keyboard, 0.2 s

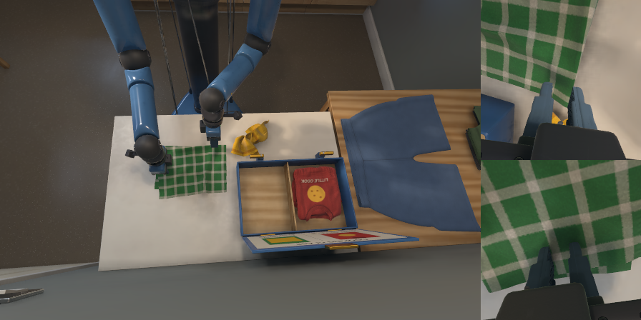R -228 930 268, 0 100 0, 7 0 -100, 20. L -38 874 362, 1 98 -21, -7 21 98, 20. Base. Camera 947, 7 95 31, 100 -7 0

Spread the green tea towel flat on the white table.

R> a2 f1 w5
